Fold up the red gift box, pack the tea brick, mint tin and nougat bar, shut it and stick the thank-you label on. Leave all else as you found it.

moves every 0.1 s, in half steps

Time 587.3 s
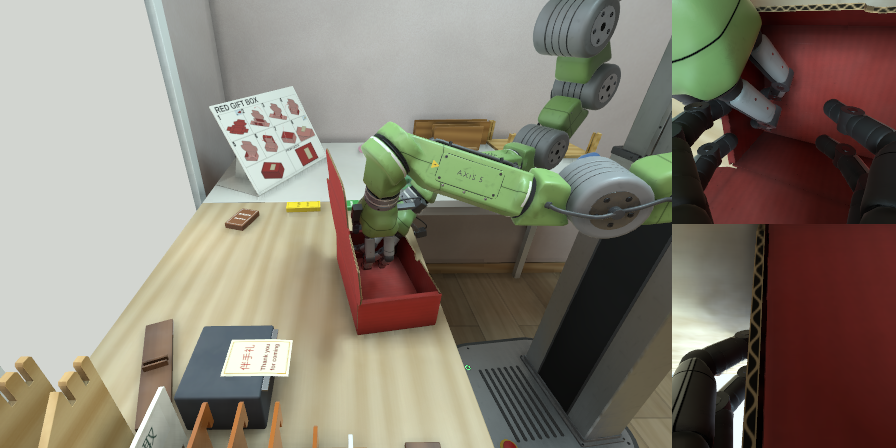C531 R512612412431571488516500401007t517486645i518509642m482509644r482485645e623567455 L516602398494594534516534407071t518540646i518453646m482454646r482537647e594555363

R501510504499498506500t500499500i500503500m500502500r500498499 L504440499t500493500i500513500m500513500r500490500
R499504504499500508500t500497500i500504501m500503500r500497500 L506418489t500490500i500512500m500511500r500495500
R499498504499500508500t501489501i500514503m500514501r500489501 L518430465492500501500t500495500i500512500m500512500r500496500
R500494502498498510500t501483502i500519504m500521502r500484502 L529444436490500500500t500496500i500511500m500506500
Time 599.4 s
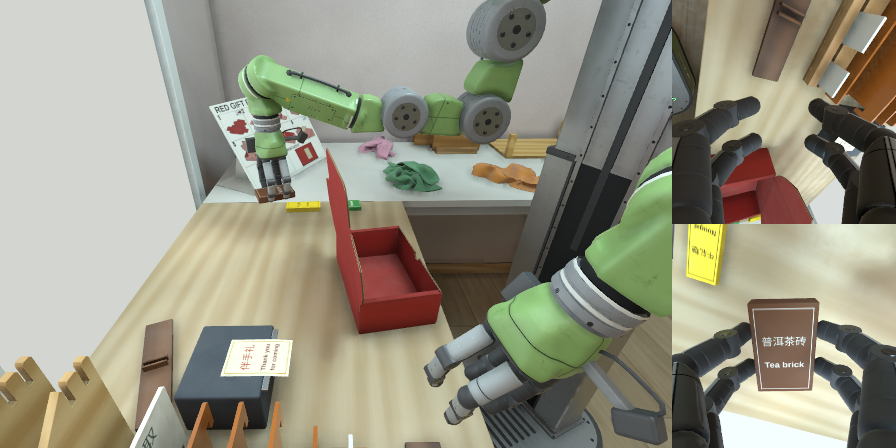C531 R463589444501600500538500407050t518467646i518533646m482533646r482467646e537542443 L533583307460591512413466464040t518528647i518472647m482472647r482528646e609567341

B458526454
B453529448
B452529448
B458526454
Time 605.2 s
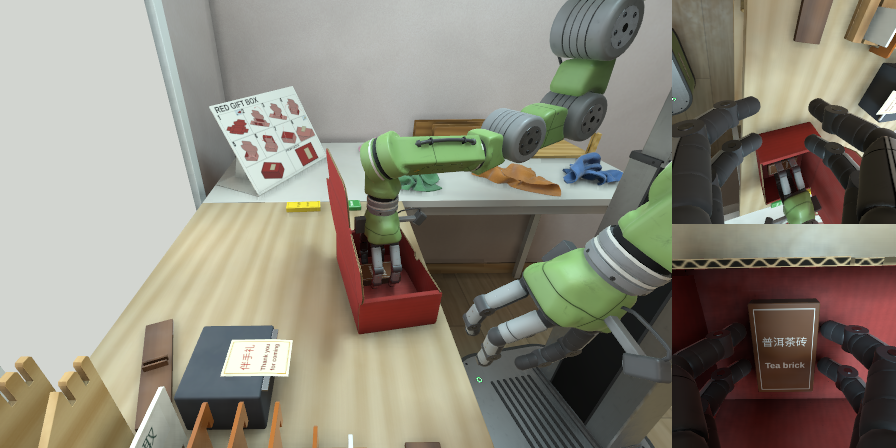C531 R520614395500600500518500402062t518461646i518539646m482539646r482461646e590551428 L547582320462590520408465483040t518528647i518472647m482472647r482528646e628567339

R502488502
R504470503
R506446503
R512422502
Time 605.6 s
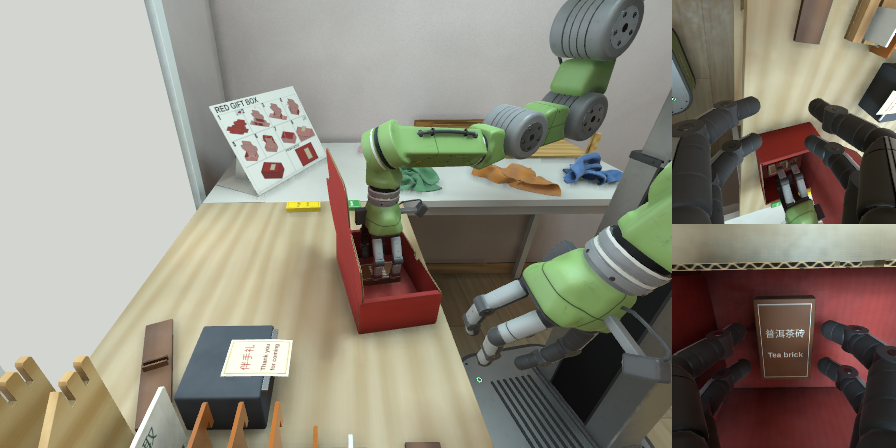C531 R521608395500600500518500402062t518461646i518539646m482539646r482461646e591548428 L547582320462590520408465483040t518528647i518472647m482472647r482528646e628567339

R517406507
R514412523
R507428544
R496454570
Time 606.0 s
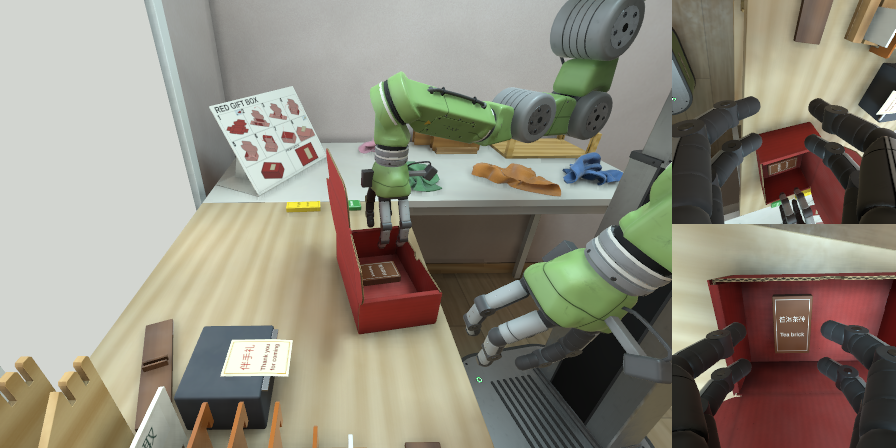C531 R523590400499600500518500402062t518461646i518539646m482539646r482461646e593540430 L548582320462590520408465483040t518528647i518472647m482472647r482528646e628567339

R486478593
R482494606
R481498612
R479500612
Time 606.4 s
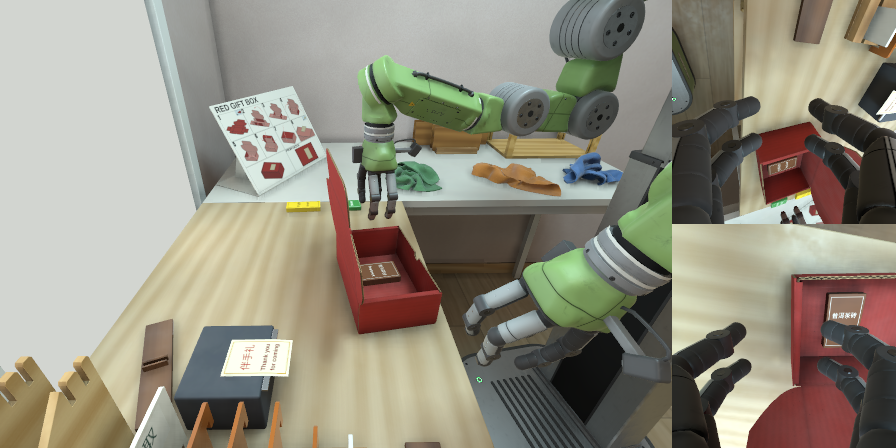C531 R519587422500600500518500402062t518461646i518539646m482539646r482461646e593540437 L547582320462590520408465483040t518528647i518472647m482472647r482528646e628567338

R479504610500504500500
R477508610502506500500
R475512609502508500500
R475514607502508500500
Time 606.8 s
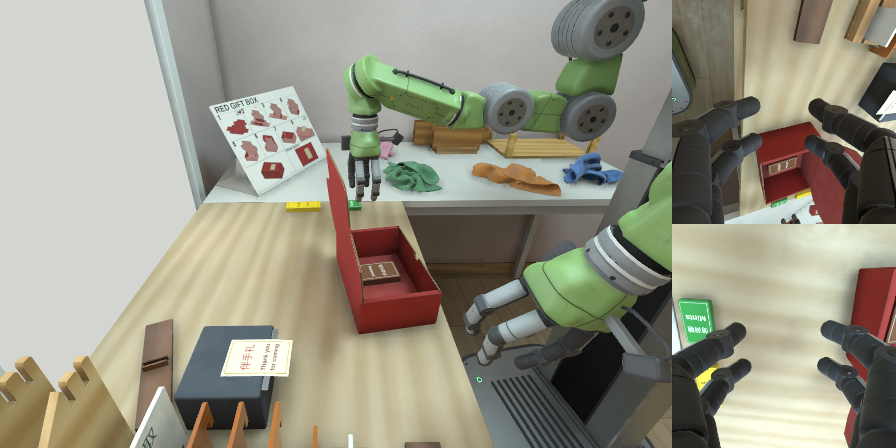C531 R515589443500600500515499401062t518461646i518539646m482539646r482461646e589541445 L547582320462590520408465483040t518528647i518472647m482472647r482528646e628567339

R475514609502508500500
R476512605502508502500
R477510600502508502500
R482508580
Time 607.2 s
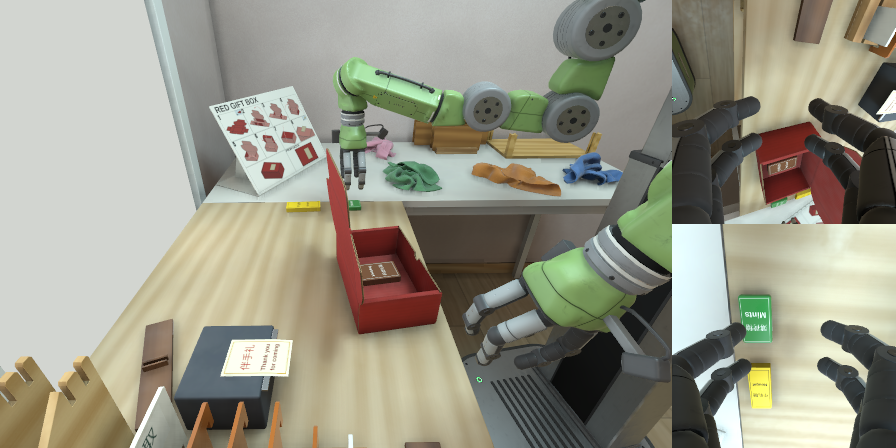C531 R509592466500600499509499400062t518461646i518539646m482539646r482461646e583541453 L547582320462590520408465483040t518528647i518472647m482472647r482528646e628567339

R489506555502504500500
R496502526
R501500508
R502498498502500502500
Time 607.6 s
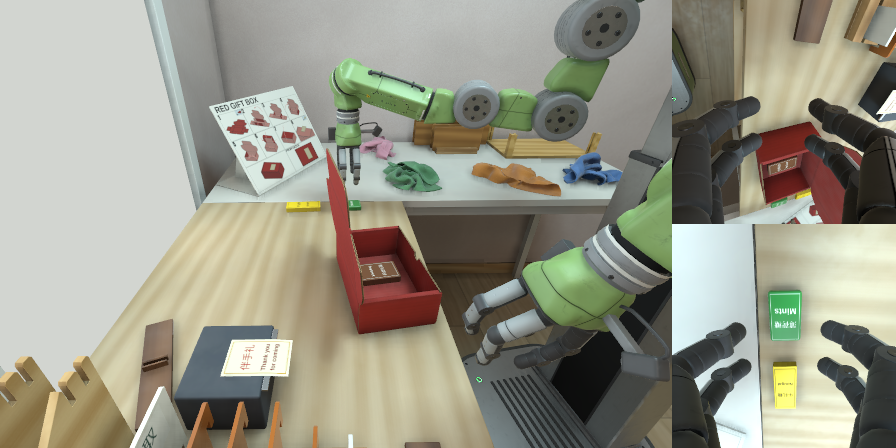C531 R506593476501600500507500400062t518461646i518539646m482539646r482461646e580541457 L547582320462590520408465483040t518528647i518472647m482472647r482528646e628567339

hold
Re491530503
R500498500
hold
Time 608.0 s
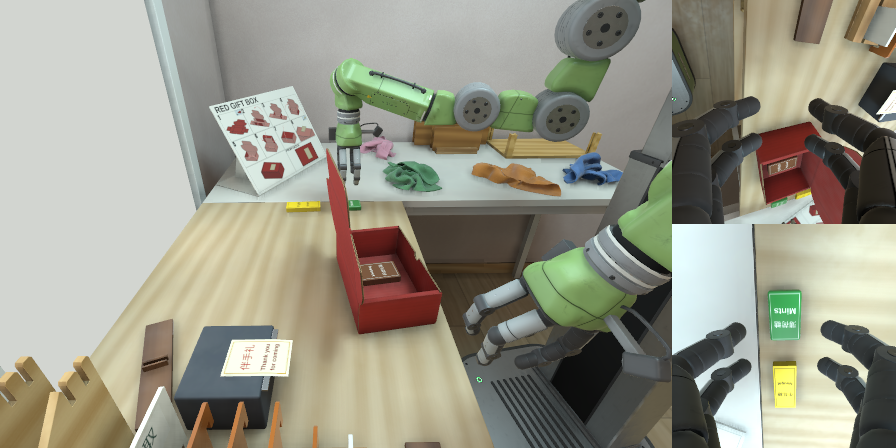C531 R506593476500600500507500400062t518461646i518539646m482539646r482461646e580543456 L547582320462590520408465483040t518528647i518472647m482472647r482528646e628567339

Rt500498500i500502500m500502500r500498500
R502510498t500497500i500503500m500503500r500497500
R502528498
R502550498500502500500r500499500
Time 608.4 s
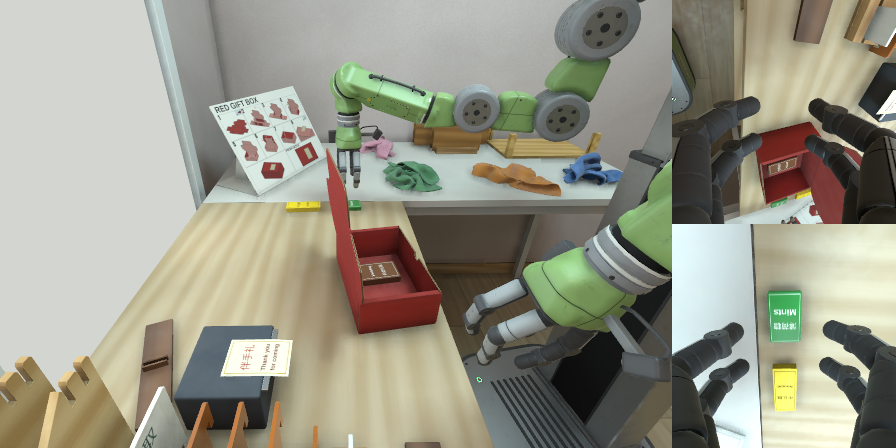C531 R506596476500600500507500400067t518458646i518541646m482541646r482458646e580544456 L547582320462590520408465483040t518528647i518472647m482472647r482528646e628567339

R502570500
R502574500
R502566500
R502546498
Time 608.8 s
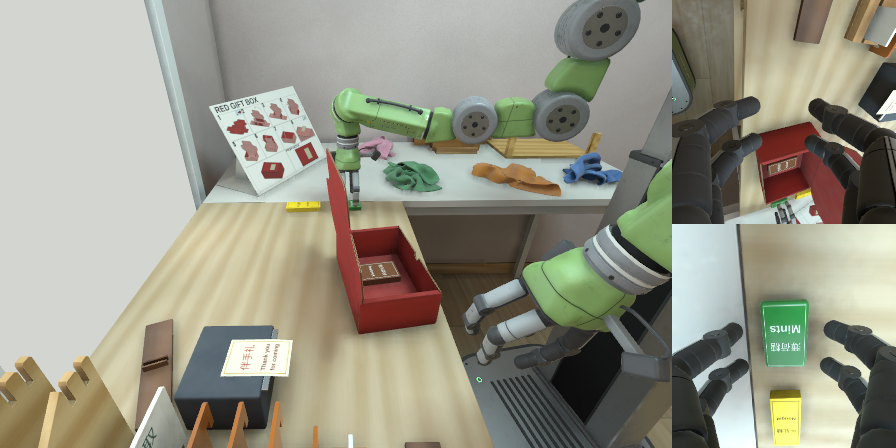C531 R506611476501600500506500400068t518458646i518542646m482542646r482458646e581551456 L547582320462590520408465483040t518528647i518472647m482472647r482528646e628567339

R502528498
R502514498
hold
hold
R502498500t500502500i500498500m500498500r500502500
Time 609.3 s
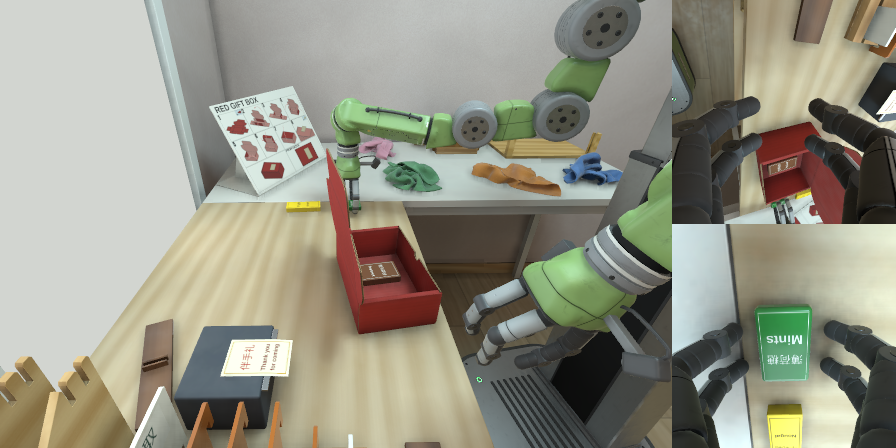C531 R506615476500600500506500400068t518458646i518542646m482542646r482458646e581553456 L547582320462590520408465483040t518528647i518472647m482472647r482528646e628567339

Rt500505500i500495500m500495500r500505500
hold
Rt500505500i500495500m500495500r500505500
Rt500505500i500495500m500495500r500505500
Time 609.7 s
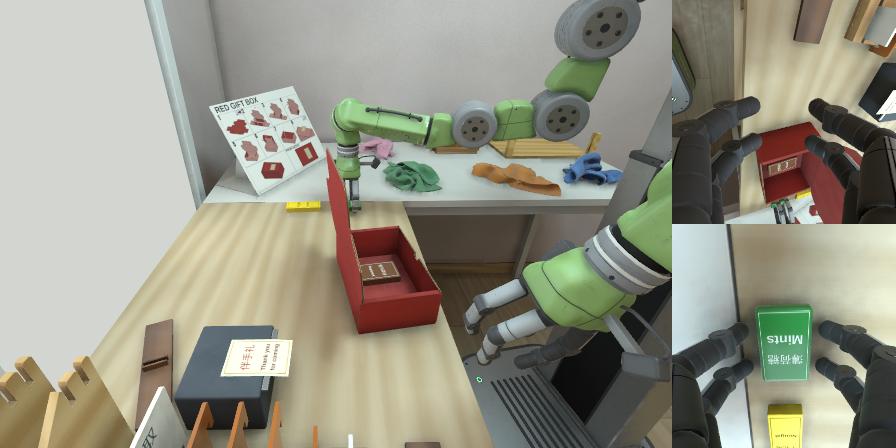C531 R506615476500600500506500400057t518464646i518537646m482536646r482463647e581553456 L547582320462590520408465483040t518528647i518472647m482472647r482528646e628567339

Rt500505500i500495500m500495500r500505500
Rt500505500i500495500m500495500r500505500
Rt500505500i500495500m500496500r500505500
Rt500505500i500496500m500496500r500505500
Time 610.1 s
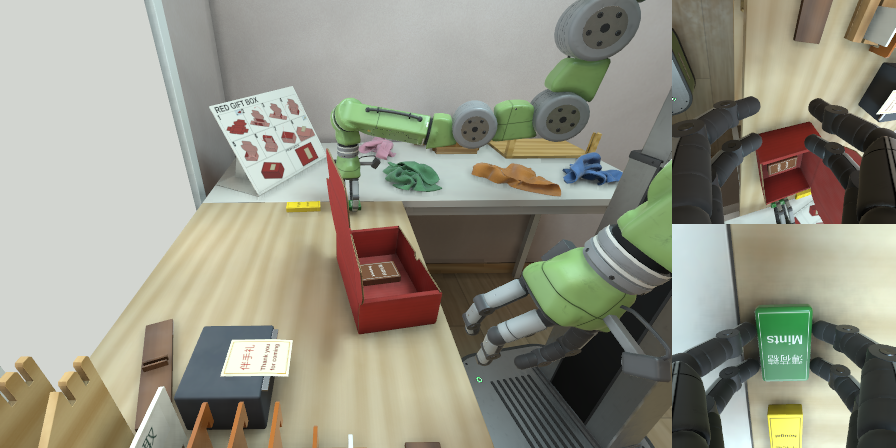C531 R506615476500600500506500400045t518470647i518531646m482531646r482469647e581553456 L547582320462590520408465483040t518528647i518472647m482472647r482528646e628567339

Rt500505500i500495500m500496500r500505500
Rt500499500i500501500m500496500r500505500
Rt500502499i500496499r500504499
Rt500506498i500490498m500491498r500509498
Rt500510498i500486497m500486497r500514496
hold
R502492500t500509498
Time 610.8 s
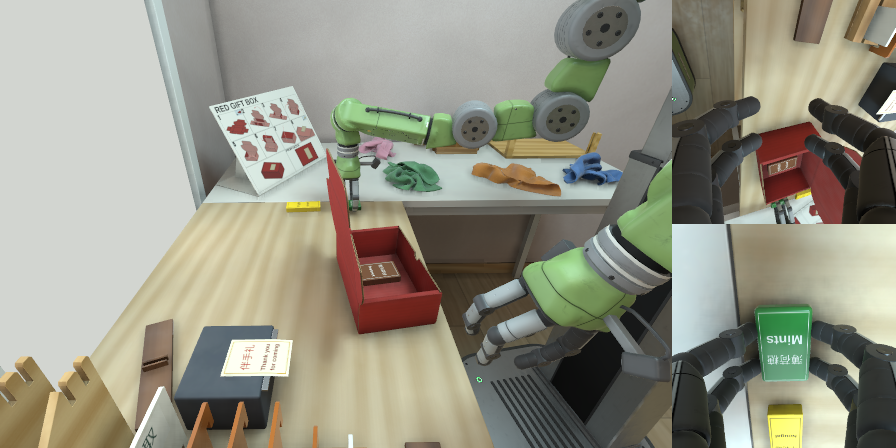C531 R506615476500600500506500400041t518472646i518529646m482529646r482472646e581553456 L547582320462590520408465483040t518528647i518472647m482472647r482528646e628567339

R502484498
R503466492
R505444485
R510426467
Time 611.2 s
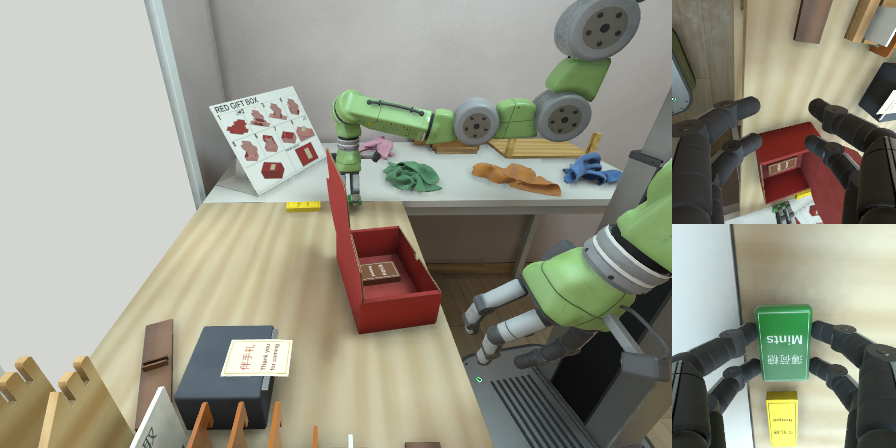C531 R507608474500600500506500400041t518472646i518529646m482529646r482472646e582550455 L547582320462590520408465483040t518528647i518472647m482472647r482528646e628567339

R513418447500498500500
R518424428500496500500
R521438414498494498500
R525456401498492498500
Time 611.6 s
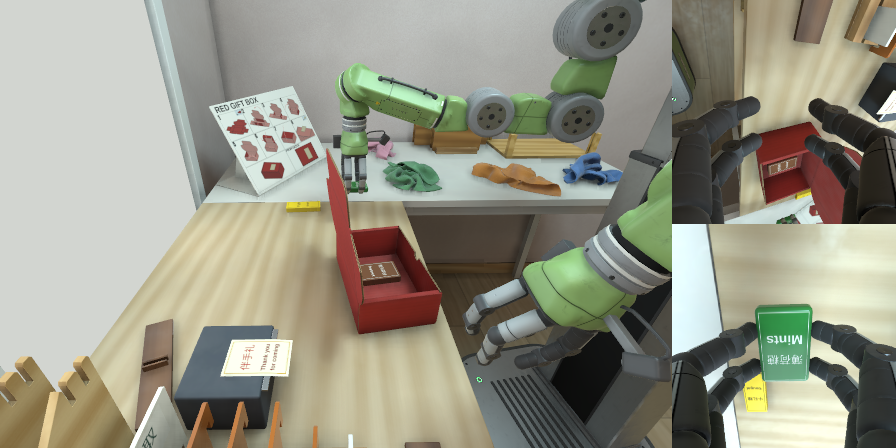C531 R510593460500600501508501400041t518472646i518529646m482529646r482472646e585544450 L547582320462590520408465483040t518528647i518472647m482472647r482528646e628567339

R529472391498490500500
R531482388498490500500
R532484386498490498500
R530488385500492498500
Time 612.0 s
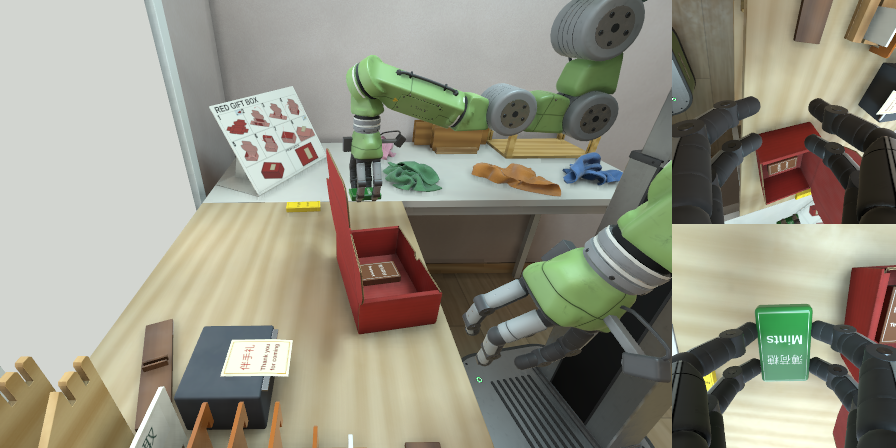C531 R516588436499600500516500401041t518472646i518529646m482529646r482472646e592541442 L547582320462590520408465483040t518528647i518472647m482472647r482528646e628567339

R526494385500494498500
R524498384498496500500
R524500384
R526502385
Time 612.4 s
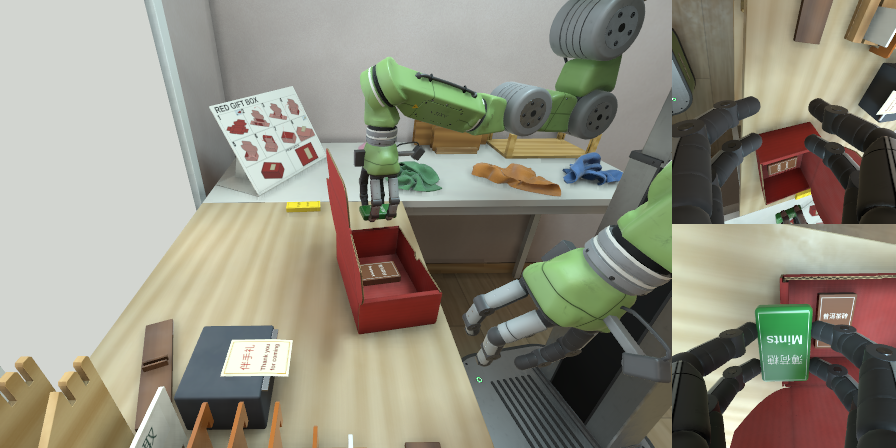C531 R520587415500600501518501402041t518472646i518529646m482529646r482472646e594539434 L547582320462590520408465483040t518528647i518472647m482472647r482528646e628567339

R526502385
R523502388
R522502394
R519502416
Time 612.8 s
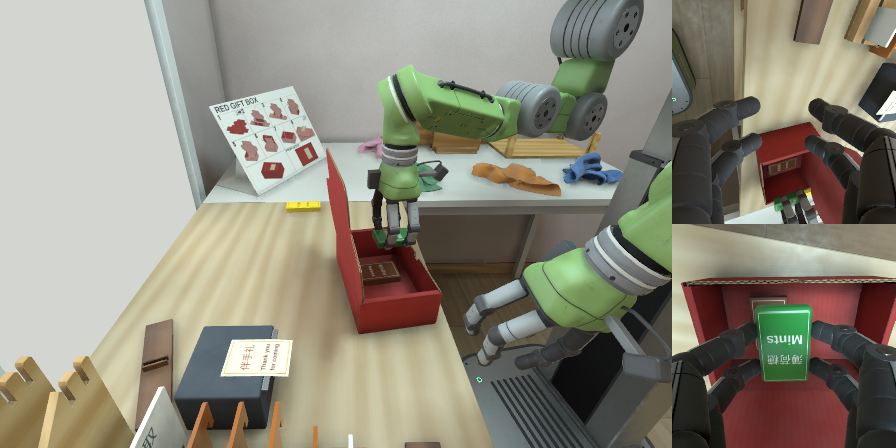C531 R525588390500600501519501402041t518472646i518529646m482529646r482472646e592537425 L547582320462590520408465483040t518528647i518472647m482472647r482528646e628567339

R512500443
R507498471
hold
hold
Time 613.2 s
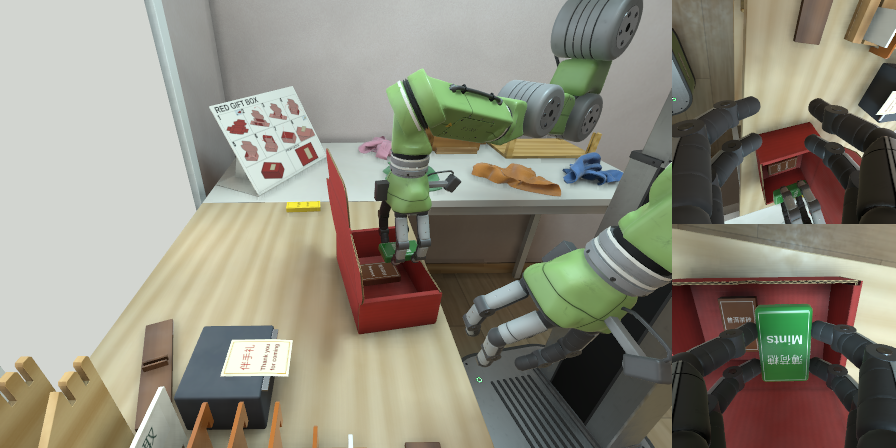C531 R527588379500600501518501402041t518472646i518529646m482529646r482472646e591536421 L547582320462590520408465483040t518528647i518472647m482472647r482528646e628567339

hold
hold
hold
hold
R501500504
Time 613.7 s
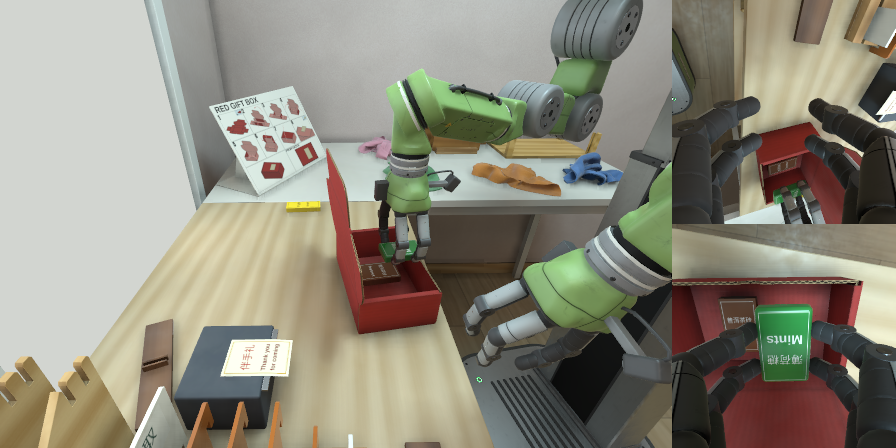C531 R527588379500600500519500402041t518472646i518529646m482529646r482472646e591536421 L547582320462590520408465483040t518528647i518472647m482472647r482528646e628567339

Re491538494
hold
hold
R494510499
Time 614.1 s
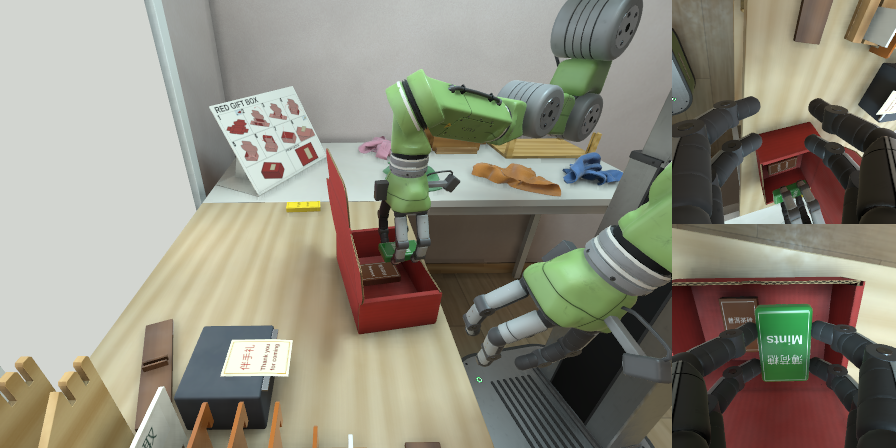C531 R527589379500600500519500402041t518472646i518529646m482529646r482472646e591537421 L547582320462590520408465483040t518528647i518472647m482472647r482528646e628567339

R488526498
R484546497
R484562497
R490574498
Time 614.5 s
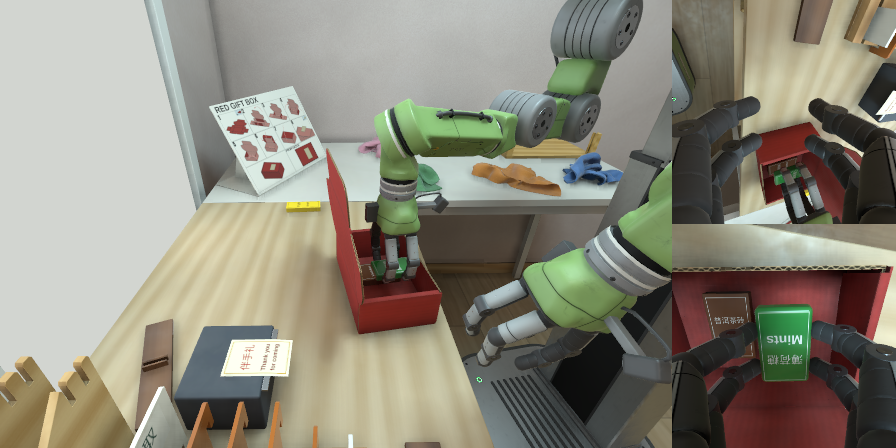C531 R524600378501600500519500402041t518472646i518529646m482529646r482472646e589541420 L547582320462590520408465483040t518528647i518472647m482472647r482528646e628567339

R498576500
R502566500
R502550502
R502530502
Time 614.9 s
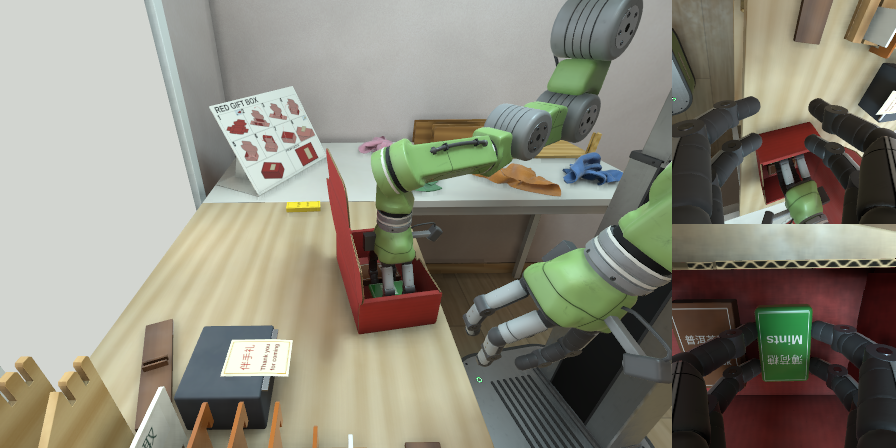C531 R524613378500600500519500402041t518472646i518529646m482529646r482472646e588547420 L547582320462590520408465483040t518528647i518472647m482472647r482528646e628567339

R502514500
R502506500
R502502502
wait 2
Rt500507499i500490498m500490498r500509498
Rt500502499i500497499m500497499r500503499
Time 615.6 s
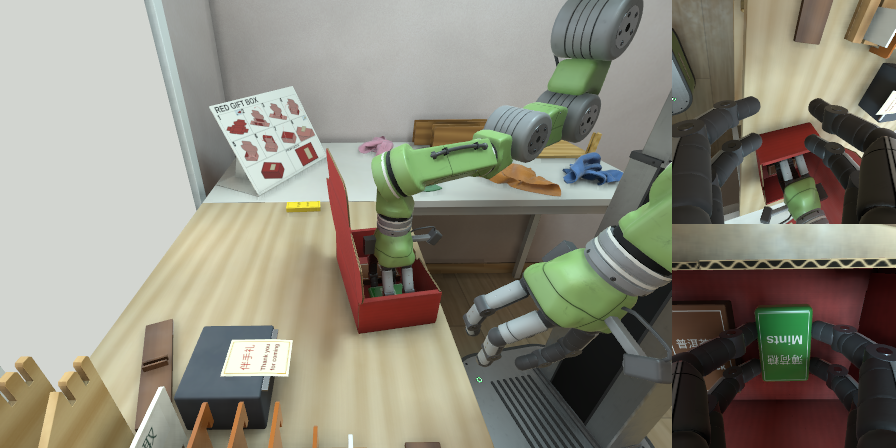C531 R523615378500600500519500402041t518472646i518529646m482529646r482472646e588548420 L547582320462590520408465483040t518528647i518472647m482472647r482528646e628567339

Rt500499500i500501500m500501500r500499500
Rt500499500i500501500m500501500r500499500
Rt500498500i500502500m500502500r500498500
Rt500498500i500502500m500502500r500497500
Rt500496500i500504500m500504500r500495500
Ri500503500m500503500r500494500
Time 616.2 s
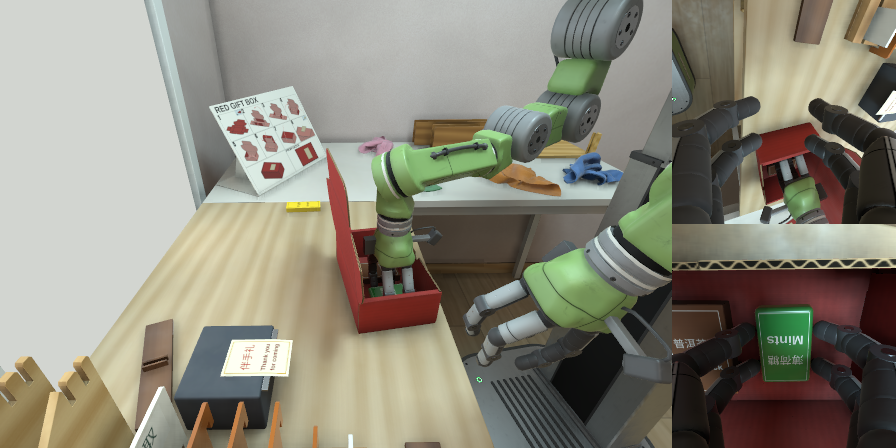C531 R524615378500600500519500402050t518468646i518533646m482533646r482469646e588548420 L547582320462590520408465483040t518528647i518472647m482472647r482528646e628567339

Ri500501500m500502500
Rr500496500
Rr500497500
R502494500
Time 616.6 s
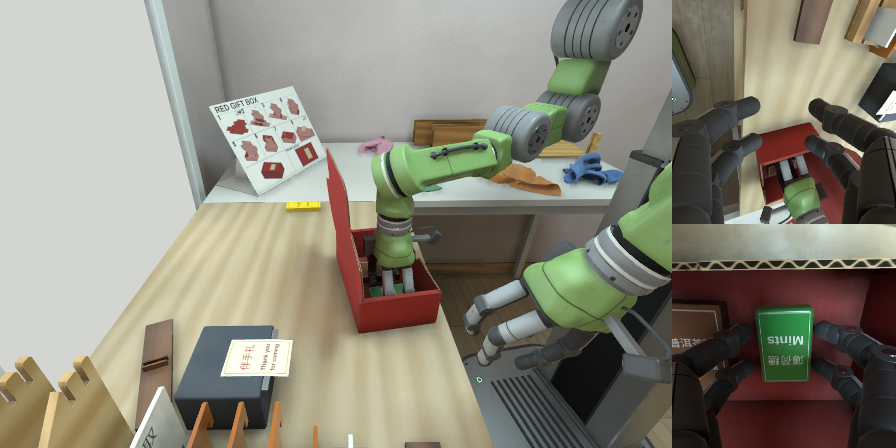C531 R524615378500600500519500402052t518466646i518534646m482534646r482465646e589548420 L547582320462590520408465483040t518528647i518472647m482472647r482528646e628567339

R502484500
R504464503t500499500r500500501
R506444503i500501500r500501500
R511422504e504476503
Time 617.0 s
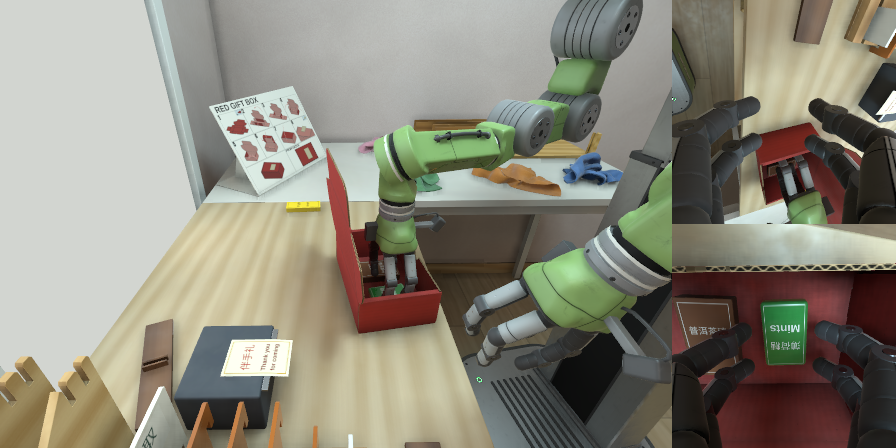C531 R524606378500600500518500402052t518466646i518534646m482534646r482464646e589545420 L547582320462590520408465483040t518528647i518472647m482472647r482528646e628567339

R517410507r500501500
R512412522
R507428542
R496456568500500500500
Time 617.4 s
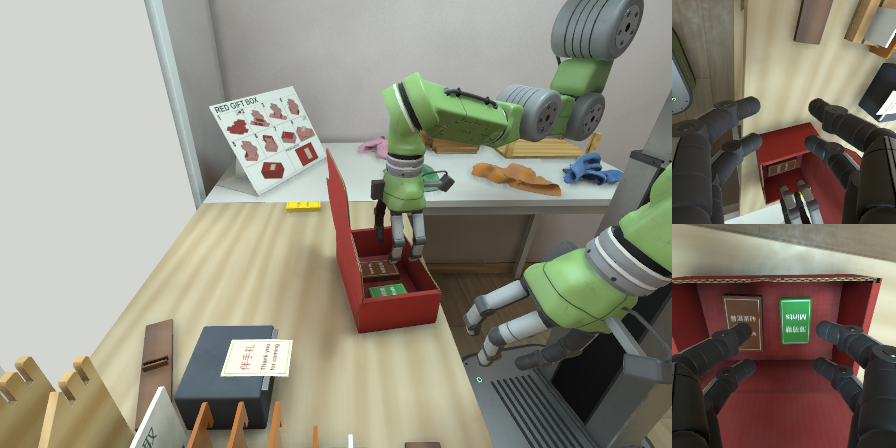C531 R526589384499600500519500402053t518466646i518535646m482534646r482465647e592539423 L547582320462590520408465483040t518528647i518472647m482472647r482528646e628567339

R488480591500500502500
R484492607
R481496608500500502500
R481498608501500504500
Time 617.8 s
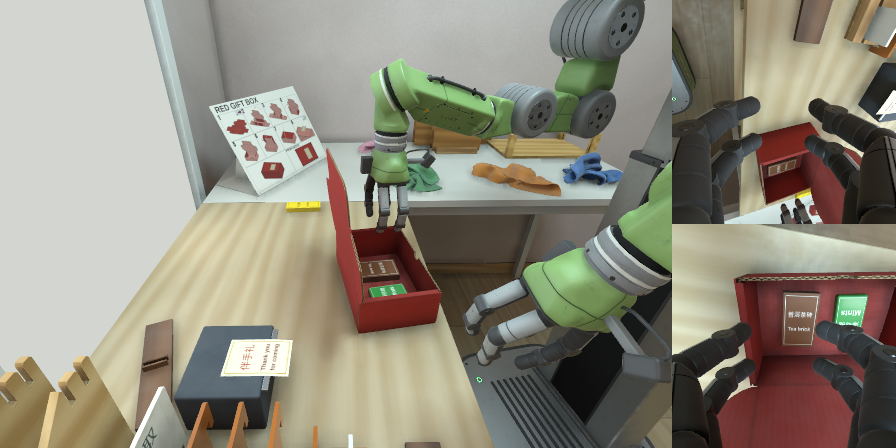C531 R522587407497600499519499402053t518466646i518535646m482534646r482465647e595540432 L547582320462590520408465483040t518528647i518472647m482472647r482528646e628567339

R479498608501500504500
R475500607501500504500
R472502607501500504500
R464504601501500506500
